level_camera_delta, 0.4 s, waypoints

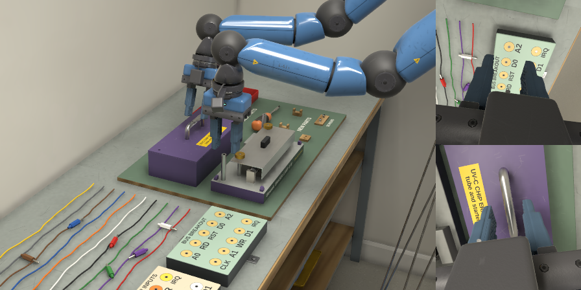R -39 736 1649, -14 94 -31, -91 0 42, 36. L 34 680 1357, 0 100 0, 91 0 -42, 36. Base. Camera 873, 1 45 89, 100 -2 0

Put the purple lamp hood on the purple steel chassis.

R495525491500501500500 L500500500 B500500500
